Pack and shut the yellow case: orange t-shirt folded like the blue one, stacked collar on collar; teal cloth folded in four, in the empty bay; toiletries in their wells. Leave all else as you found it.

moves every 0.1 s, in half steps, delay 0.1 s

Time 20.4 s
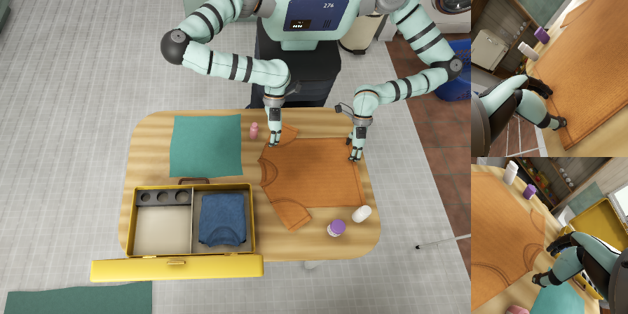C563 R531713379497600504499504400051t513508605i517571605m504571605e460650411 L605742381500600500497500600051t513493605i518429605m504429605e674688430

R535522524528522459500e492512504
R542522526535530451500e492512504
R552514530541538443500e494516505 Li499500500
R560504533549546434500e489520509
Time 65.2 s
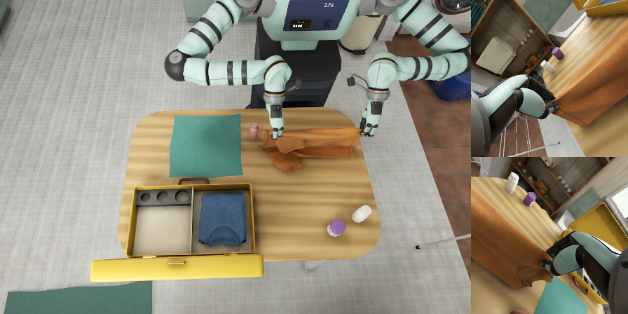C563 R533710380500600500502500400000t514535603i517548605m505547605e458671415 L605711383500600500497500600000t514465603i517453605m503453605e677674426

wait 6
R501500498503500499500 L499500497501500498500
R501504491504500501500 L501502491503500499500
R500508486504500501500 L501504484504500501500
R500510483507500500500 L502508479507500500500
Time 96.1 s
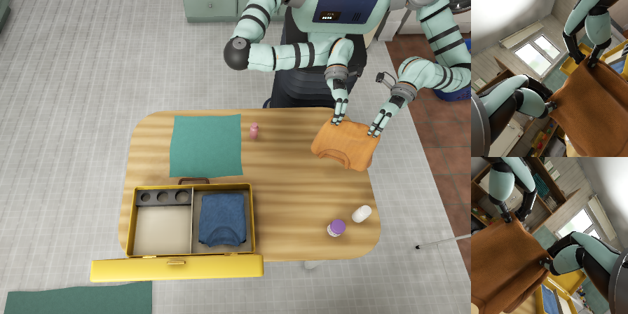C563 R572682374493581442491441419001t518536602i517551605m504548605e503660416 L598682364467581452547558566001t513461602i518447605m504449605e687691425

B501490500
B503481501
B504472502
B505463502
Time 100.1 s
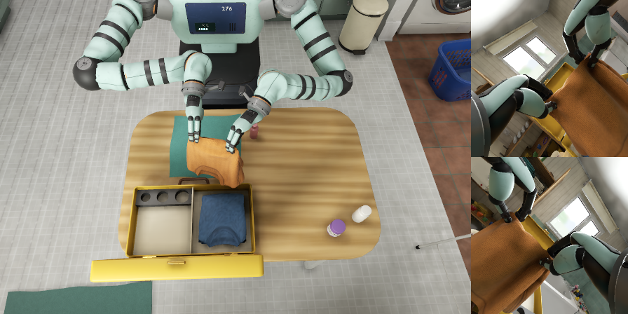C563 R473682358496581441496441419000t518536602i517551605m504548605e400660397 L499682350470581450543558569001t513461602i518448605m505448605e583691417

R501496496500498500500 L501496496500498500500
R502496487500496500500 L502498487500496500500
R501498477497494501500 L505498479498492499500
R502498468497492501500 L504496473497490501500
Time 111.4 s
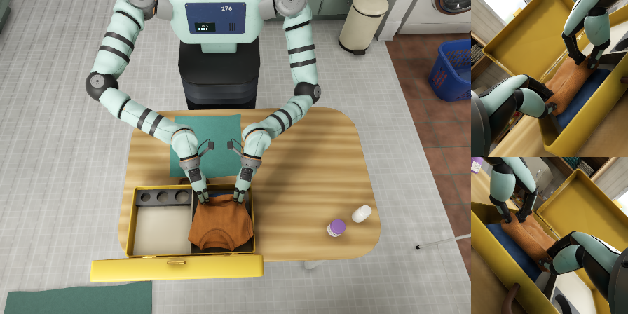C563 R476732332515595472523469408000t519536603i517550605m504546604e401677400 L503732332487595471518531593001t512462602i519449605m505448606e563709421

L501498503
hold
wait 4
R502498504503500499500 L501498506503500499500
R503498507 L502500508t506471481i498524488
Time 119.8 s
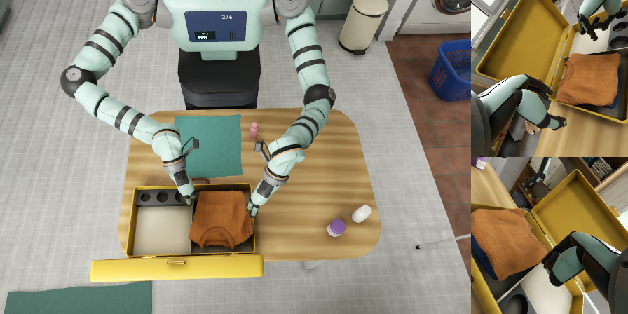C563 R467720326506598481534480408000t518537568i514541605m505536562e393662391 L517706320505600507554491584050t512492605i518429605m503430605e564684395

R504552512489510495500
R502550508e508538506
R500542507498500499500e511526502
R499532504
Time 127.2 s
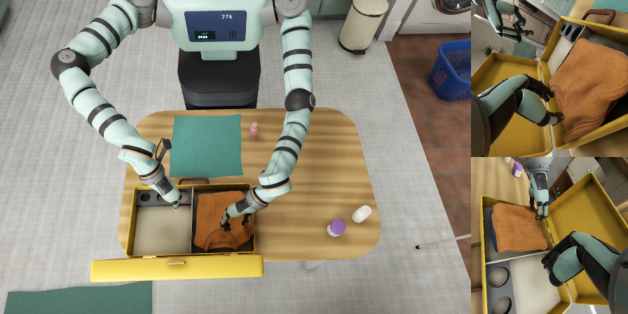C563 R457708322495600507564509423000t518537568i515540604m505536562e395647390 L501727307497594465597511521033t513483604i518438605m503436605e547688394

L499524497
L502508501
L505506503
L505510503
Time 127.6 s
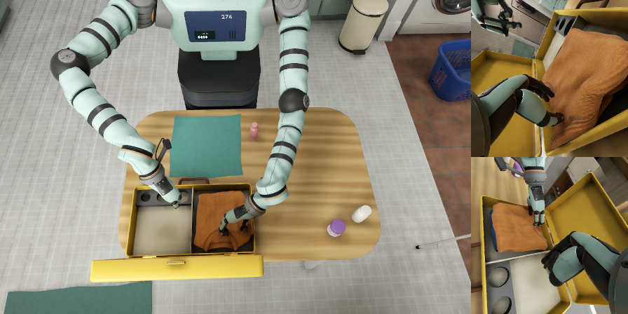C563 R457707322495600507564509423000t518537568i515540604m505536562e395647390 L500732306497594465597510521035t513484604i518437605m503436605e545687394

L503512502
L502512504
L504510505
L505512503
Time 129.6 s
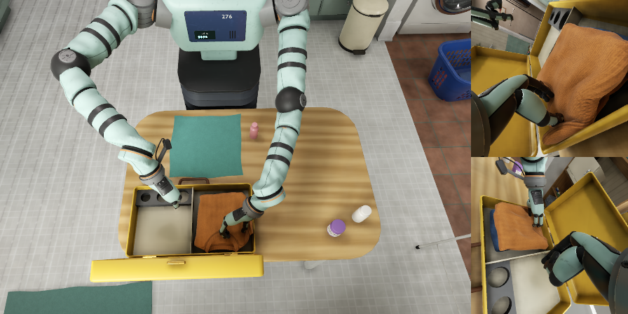C563 R457708322495600507564509423000t518537568i515540604m505536562e395647390 L501735305505594466597503523035t512485605i518438605m503437605e542685393

L498498506t505462483i499524491m501514496
Lt504471485i499520492m501513496
L499496504t503480490i500516494m500508498
Lt503478488i501518493m500506498
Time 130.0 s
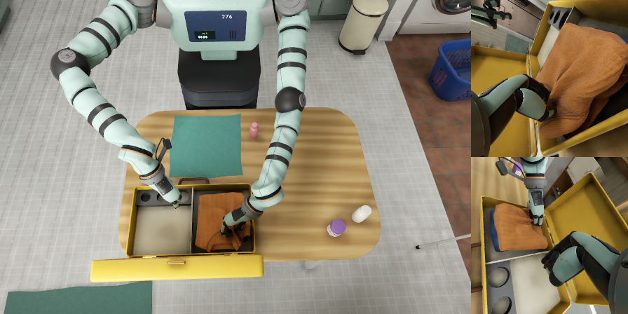C563 R457707322495600507564509423000t518537568i515540604m505536562e395647390 L500735305505594466597503523002t513464600i515450603m504449602e542685393

L499496504m500507498
L498496506t503476486i500521491m500509498
L498496506t503476486m500509497
Lt503474485i498522490m500510497
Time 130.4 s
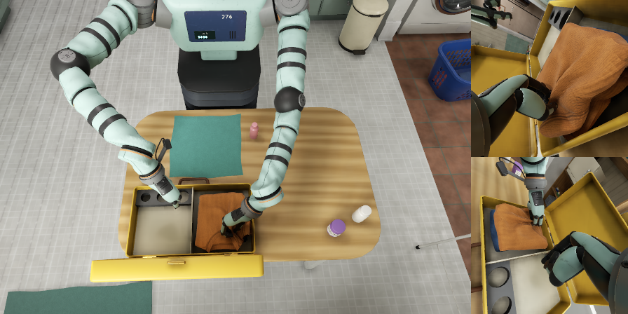C563 R457707322495600507564509423000t518537568i515540604m505536562e395647390 L500735305505594466597503523001t515463601i518450604m504450603e541685393

L499496504t503473484i499523489m500510496
hold
L498498506t504472483i499524488m501511495
hold
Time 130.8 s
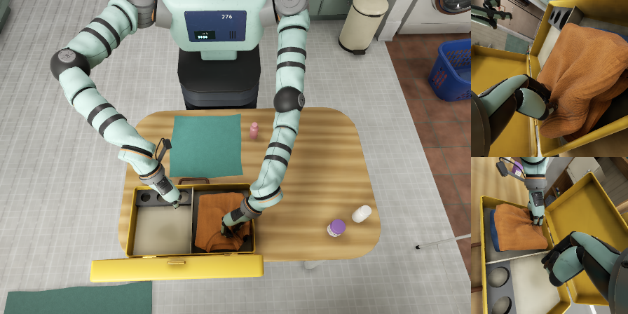C563 R457707322495600507564509423000t518537568i515540604m505536562e395647390 L499735305505594466597503523000t514464601i517450605m503452604e541684392

L499496504
Lt504471482i499525488
hold
Li499525487m500511495
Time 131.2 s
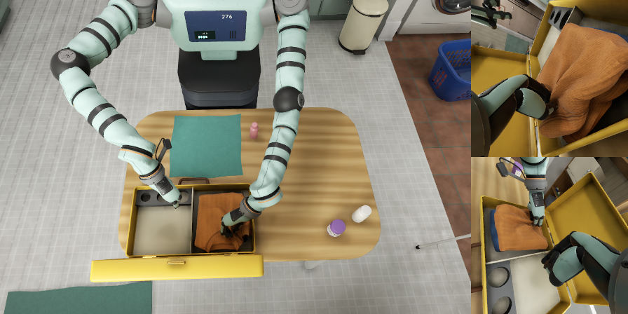C563 R457707322495600507564509423000t518537568i515540604m505536562e395647390 L499735305505594466597503523000t514464602i518451605m504452604e540684392

Lt504470482
Lm500512494
Lt504469481i499525486
L501494506
L501490506
L500486507i499526486
L499480509
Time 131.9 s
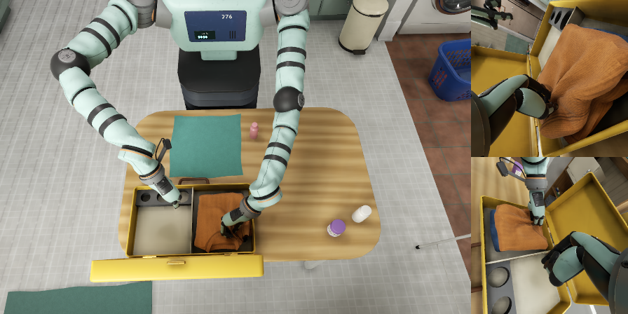C563 R457708322495600507564509423000t518537568i515540604m505536562e395647390 L499734305505594466597503523000t514464602i517451605m502453604e540684392

L497478508499502504500
L497478508499504509500
L499476509497506512500
L498476511495506514500
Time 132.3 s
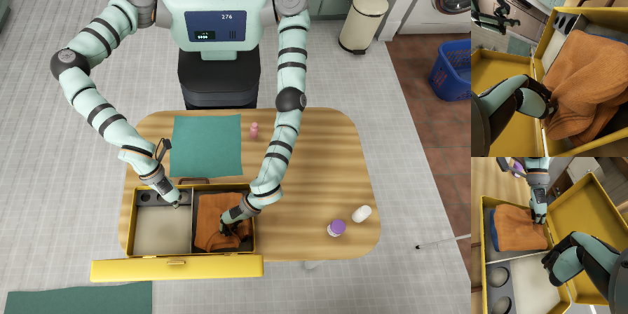C563 R457707322495600507564509423000t518537568i515540604m505536562e395647390 L498730306501594466597507522000t515464602i518451605m502453604e542685393

L495478511496508517500
L495480511496510517500
L493480510496508517500
L494484508497506515500
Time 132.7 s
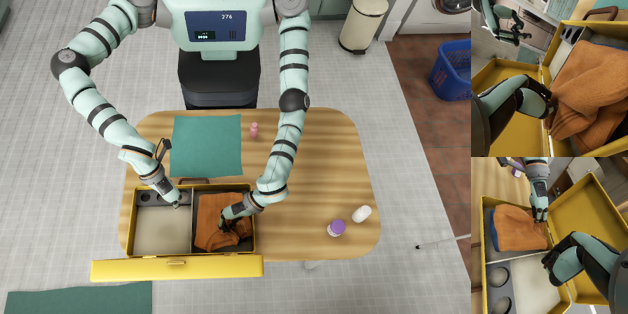C563 R457707322495600507564509423000t518537568i515540604m505536562e395647390 L496726307488592463597518515000t515463602i518450606m502453604e545688394

L494488508498506511500
L494490508497504508500
L498492506498502506500
hold
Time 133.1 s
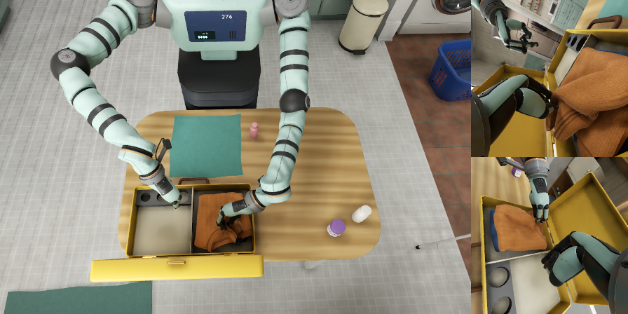C563 R457708322495600507564509423000t518537568i515540604m505536562e395647390 L494724308478590462595528511000t515463602i518450606m502453604e546690395

hold
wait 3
L501496506
hold
hold
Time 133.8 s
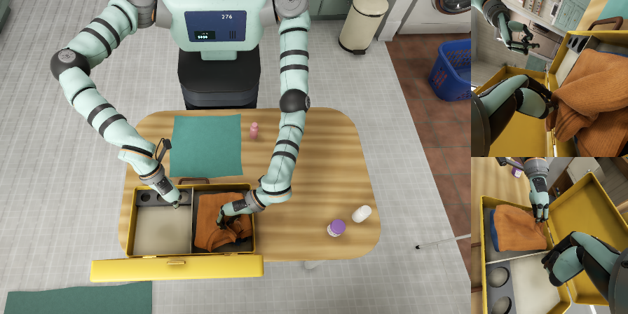C563 R457708322495600507564509423000t518537568i515540604m505536562e395647390 L494724308477590462595528510000t515463602i518450606m502453604e546690395

hold
L497496505499500504500
L493496507498500506500
L487498508498498511500
L483498508497496515500
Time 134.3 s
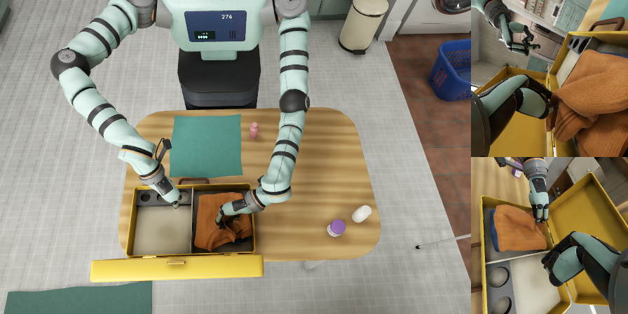C563 R457708322495600507564509423000t518537568i515540604m505536562e395647390 L493724308475589462595531510000t515463602i518450606m502453604e546691395

L483498508496496517500
L486500507496496517500
L489504505493496517500
L493510503493494517500
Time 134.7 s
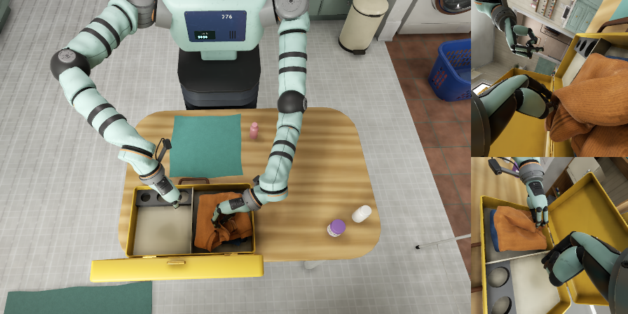C563 R457708322495600507564509423000t518537568i515540604m505536562e395647390 L489724309466585459590542512000t515463602i518450606m502453604e545695398

L494514501493494517500
L497516501493494514500
L500514500496496509500
L500514500
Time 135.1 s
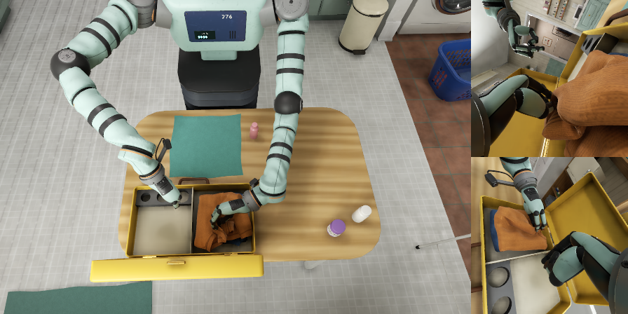C563 R457708322495600507564509423000t518537568i515540604m505536562e395647390 L488727309458578453584553513000t515463602i518450606m502453604e543699401

L500510500
L503504502
L502500504
L502498504
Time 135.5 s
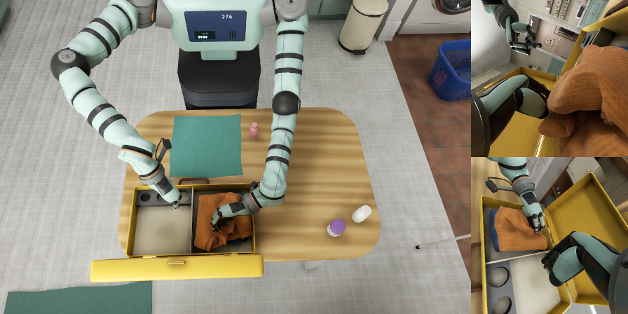C563 R457708322495600507564509423000t518537568i515540604m505536562e395647390 L488730308457577452583555514000t515463602i518450606m502453604e541698400

hold
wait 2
L504494505
L507492504497504501500
L509490504499506502500
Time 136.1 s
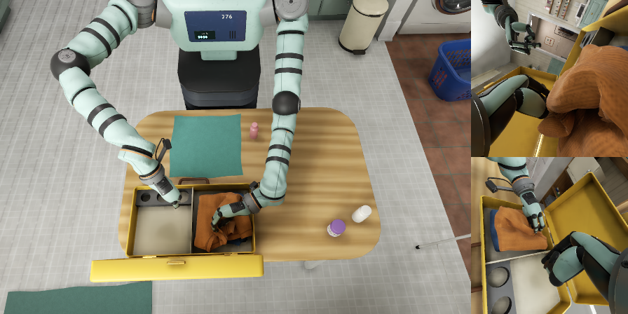C563 R457708322495600507564509423000t518537568i515540604m505536562e395647390 L488731308457577452583554514000t515463602i518450606m502453604e541698400

L512490503499506502500
L517492504499506502500
L517492504499508502500
L517494504499508502500
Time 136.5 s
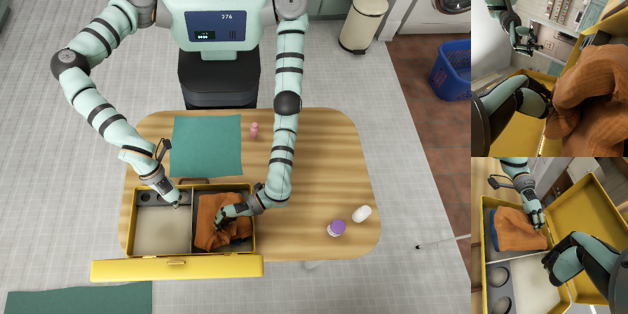C563 R457708322495600507564509423000t518537568i515540604m505536562e395647390 L491730308454576454583556509000t515463602i518450606m502453604e542696399

L518494502499506502500
L517494504500504500500
L514494505500504500500
L511496505499504502500e497470483
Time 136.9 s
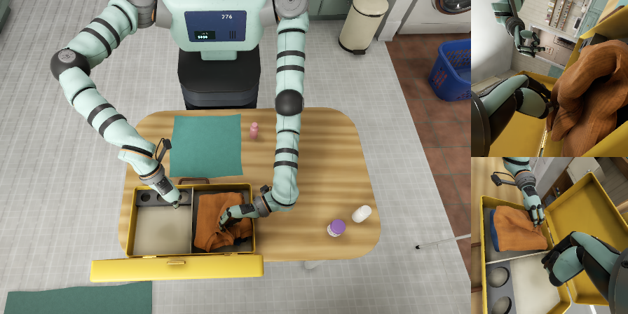C563 R457708322495600507564509423000t518537568i515540604m505536562e395647390 L494729307451575455582556505000t515463602i518450606m502453604e543691396

L508494506497504501500
hold
L503494507
hold
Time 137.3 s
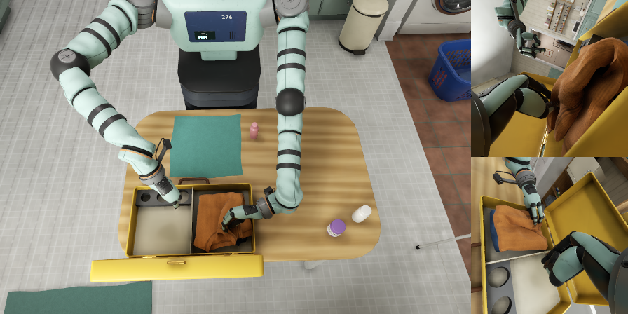C563 R457708322495600507564509423000t518537568i515540604m505536562e395647390 L496729307450574456582557502000t515463602i518450606m502453604e542687393

hold
hold
hold
R505498503497500498500 L499494509
R509498504493498493500 L497492508501498498500
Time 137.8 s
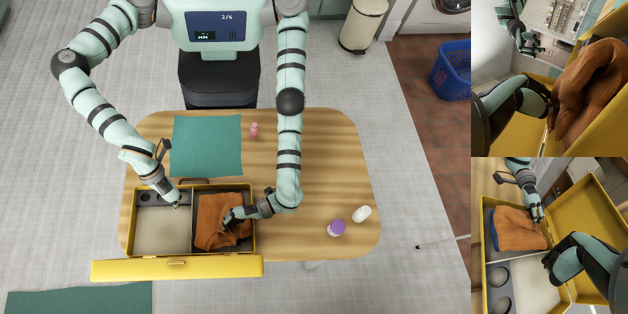C563 R457708322495600507564508423000t518537568i515540604m505536562e395647390 L496729307450574456582557502000t515463602i518450606m502453604e542686393

R511500505489496488500 L496492509
R514504505487496484500 L493492510500496500500
R517510504486494481500 L492494509500496500500
R521514502485494480500 L493494507501496498500
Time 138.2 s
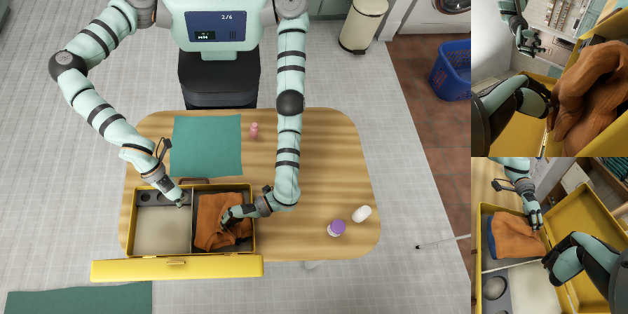C563 R460709322505600498566495425000t518537568i515540604m505536562e392649391 L494729307452575455583556504000t515463602i518450606m502453604e543692396

R523518501483494479500 L493494507501496498500
R523520501483494479500 L493496507500496500500
R523522501483494479500 L491494506500496500500
R524526500483494479500 L491494506500496500500
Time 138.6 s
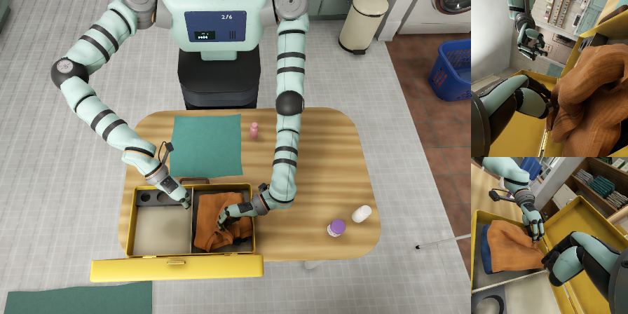C563 R466714321523596485567473431000t518537568i515540604m505536562e389659393 L492729308454576455583555508000t515463602i518450606m502453604e543696398

R526528498481494478500 L493498507501496498500
R527528496483494479500 L492498504
R527530496487496484500 L493498503500498500500
R529532496491498489500 L495500504500496500500
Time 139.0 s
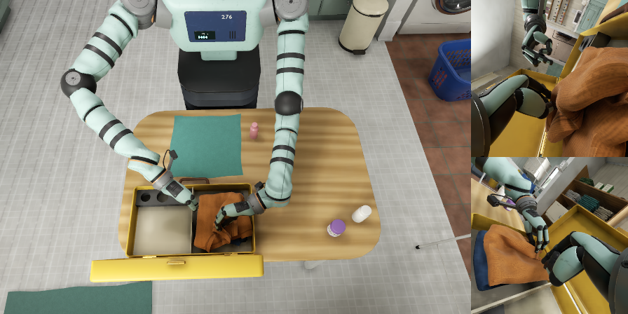C563 R471720319537590477565457437000t518537568i515540604m505536562e390668393 L490729308456577454584554510000t515463602i518450606m502453604e543697399

R529534496 L494502505
R528534495 L495500504500498500500
R522528496 L496500502
R516518498 L497498505500498500500
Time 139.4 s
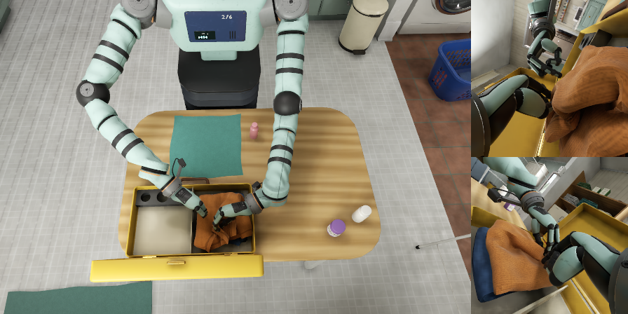C563 R477728317540588475564453439000t518537568i515540604m505536562e396678393 L489730308457577453583554512000t515463602i518450606m502453604e542698399

R510508500 L498496506
R505504503
R504504505
R505506503
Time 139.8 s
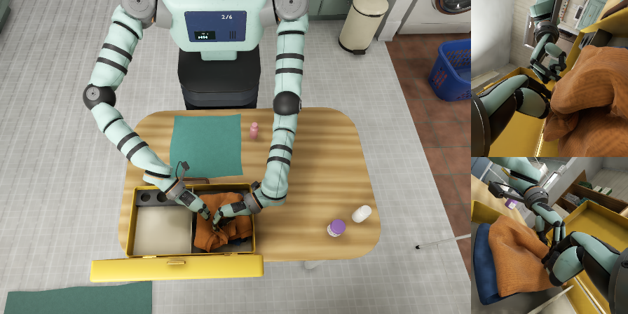C563 R479731317540588474564453439000t518537568i515540604m505536562e399682393 L489730308457577453583554512000t515463602i518450606m502453604e542698400

R505506503
R503508502
R503508502
R505506503
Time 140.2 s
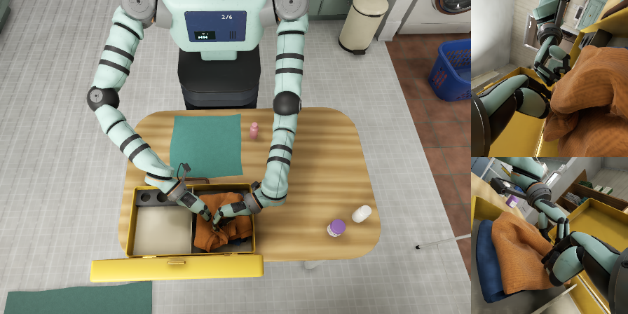C563 R479734316540588474564453439000t518537568i515540604m505536562e400684394 L489730308457577453583554512000t515463602i518450606m502453604e542698400

R502504504
R502502504
Ri499499500
L501496503
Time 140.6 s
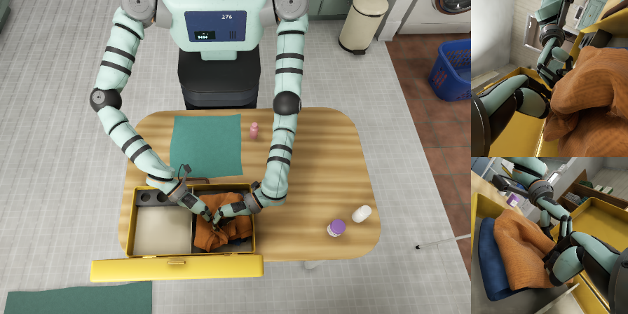C563 R480735316540588474564453439000t518537568i515540604m505536562e401687394 L489730308457577453583554512000t515463602i518450606m502453604e542698400

hold
hold
R502500504
R502502504
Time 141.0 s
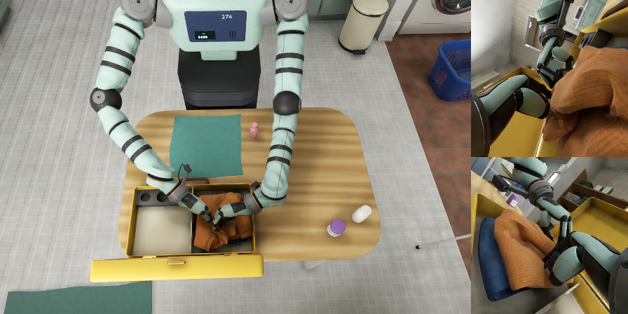C563 R480735316540588474564453439000t518537568i515539604m505536562e401687394 L489730308457577453583554512000t515463602i518450606m502453604e542698400

L502494504
L505494503
L511494502500502500500
L513492502
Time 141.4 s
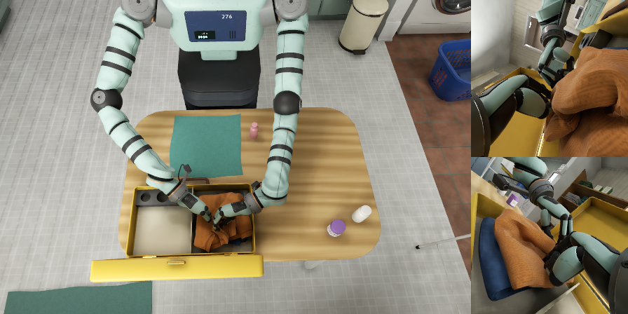C563 R480735316540588474564453439000t518537568i515540604m505536562e402687395 L489730308457577453583554512000t515463602i518450606m502453604e542698400

Ri500501500 L513492502498502499500
L513492502
L515494503500502500500
L515496503
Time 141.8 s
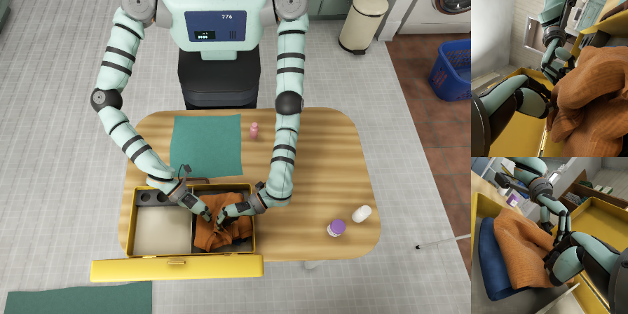C563 R480735316540588474564453439000t518537568i514540604m505536562e402687395 L492729308457577453584553511000t515463602i518450606m502453604e543697399

L514496500
L514496500
Ri500499499 L515496503500502500500
Ri500498499 L513498502
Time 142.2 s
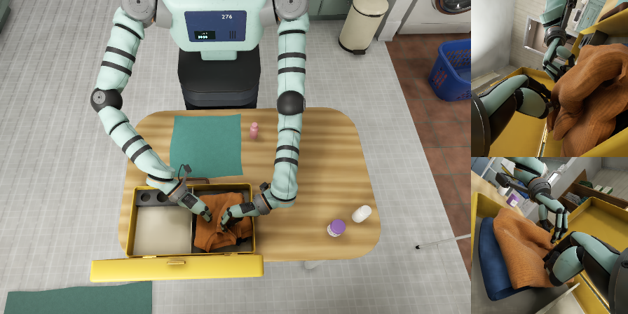C563 R480735316540588474564453439000t518537568i514541604m505536562e402687395 L495729307456577454584554510000t515463602i518450606m502453604e545697399

Ri500497499 L511498502
L508496503
Ri501495498 L503496502499500497500
Ri501494497
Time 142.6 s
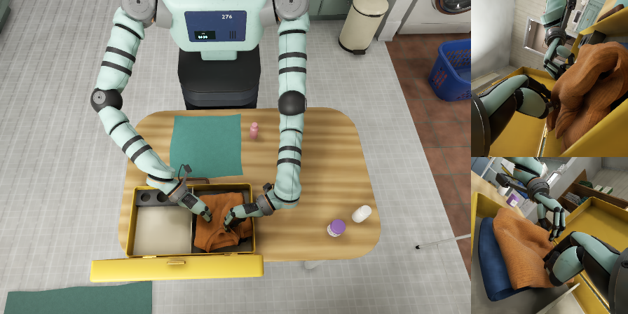C563 R480735316540588474564453439000t518537568i515540604m505536562e402687395 L497729307456577454584553510000t515463602i518450606m502453604e546696398

Ri501493497 L499496504500500500500
Ri501493497 L501496506
Ri502492496
Ri502492496
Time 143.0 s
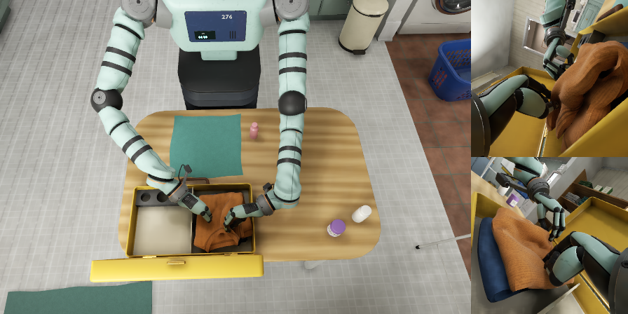C563 R480735316540588474564453439000t518537568i515538603m505536562e402687394 L497729307457578454584553510000t515463602i518450606m502453604e546696398

Ri501492496 L505498503
Ri500492496 L509498504
Ri502490495 L512500503
L514500505
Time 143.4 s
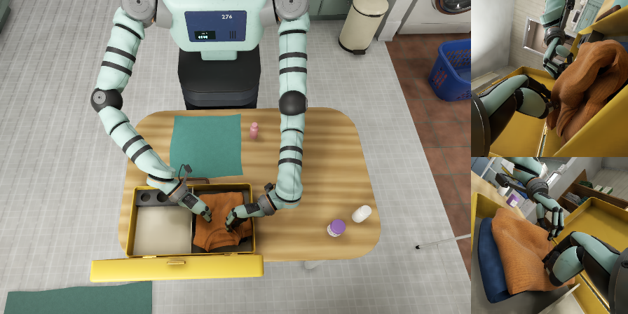C563 R480735316540588474564453439000t518537568i516533601m505536562e402687394 L499730307456577454584553510000t515463602i518450606m502453604e546696398

Ri502492496 L512500503
L512500503
Ri502493496
hold
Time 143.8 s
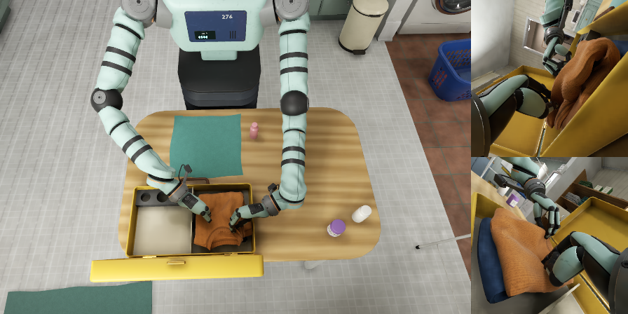C563 R480735316540588474564453439000t518536568i516531601m505536562e402687394 L501731307456577454584553509000t515463602i518450606m502453604e547696398

hold
Ri502494497
Ri501495497
Rt500501500i502495497 L501498503501500498500
Ri501497498 L502502504502498494500
L502504504503496492500t503473484i498525487m502510495
Ri500499500 L502504504503496492500t500485493i499517493m502505498
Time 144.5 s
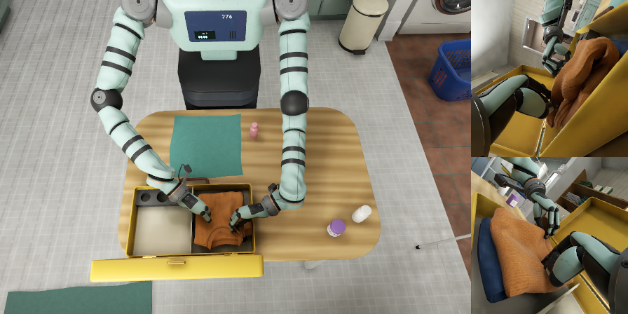C563 R480735316540588474564453439000t518536568i516530600m505536562e402687394 L502731307458579454585551510000t515463602i518450606m502453604e548696398

L505500503503498492500t498504501i500503498m501498500
Ri500501500 L507498504503498492500t498510502i499498499m500496500
Ri499502500 L508496503503496492500t497512502i499497499m500494500
Ri499502500 L508496503503496492500t498512502i499495500m500494501
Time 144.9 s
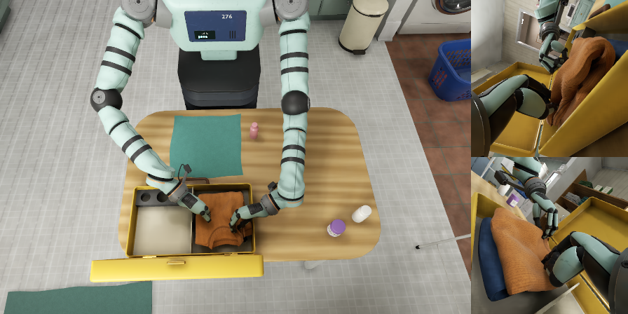C563 R480735316540588474564453439000t517536568i516533602m505536562e402687394 L503732308464582455588546513004t514467603i518450605m503451604e549697399

Ri499501500 L508494503503498492500t499508501i500495500m500495501
Ri498503501 L508492503503498492500t500503500i500497500
L507490504503496492500t500501500m500498500
L508488506503496492500
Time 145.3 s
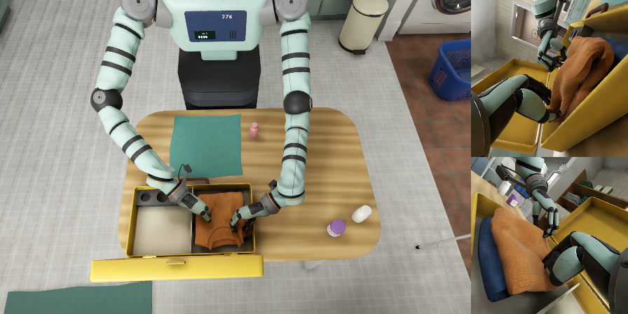C563 R480735316540588474564453439000t518537568i516533601m505536562e402687394 L504732308470585457590540517020t512477605i517444605m503445605e551697400

L508484506503498492500t500501500i500499500m500499500
L508482506503498492500m500499500
Ri499501501 L507478504503496492500t500503500i500498500m500497500
L507474504503496492500
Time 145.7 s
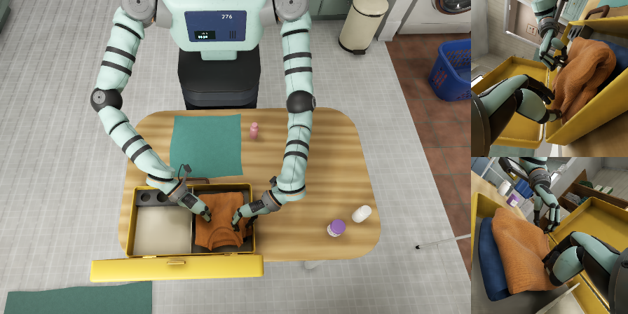C563 R480735316540588474564453439000t518537568i515535602m505536562e402687394 L506729308477588458592534520022t512478605i518443605m503443605e553698400

R501494506i499501500 L505474506503496495500t500503500i500498500
R500482507 L503480507505494496500i500498500m500499500
R500466507501500503500i499501500e488456485 L504480508509488497500t500503500i500497500m500497500
R496456509502500504500e486430478 L508476510512482496500
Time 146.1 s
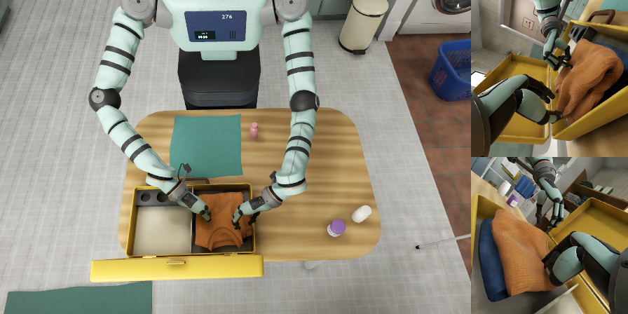C563 R480733317540588474564453439000t518537568i515535602m505536562e400682393 L508724309484590461592528526028t512481605i518441605m503441605e557697400

R493450514507502507500i499502501e486426481 L508472513515478496500t500504500i500496500m500496500e519488496
R489446517512506515500 L508468517518476495500
R483448518515510517500i500502501 L509468518519476496500t501504500i500496500m500496500
R480450518515510517500 L511470520519474496500
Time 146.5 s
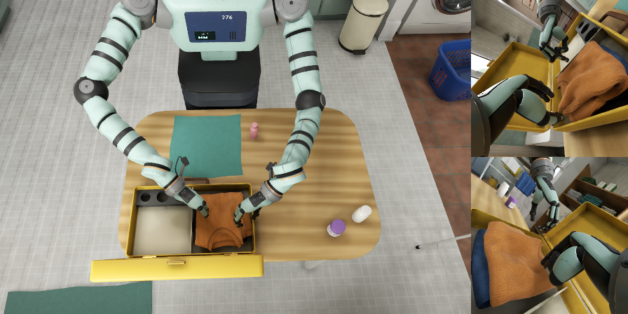C563 R478724318533592478565460435000t518537568i515537603m505536562e397671390 L509719312492595469588522542035t512484605i518437605m503437605e561695400

R477454516514510519500 L511470520521474497500t500504500i500496500m500496500
R474458516516510518500i500501500 L513470521521474497500t500503500
R470462516516508518500 L511474522521474497500t500504500i500496500m500497500
R466466518515508517500i499502501 L513474523520474499500i500498500
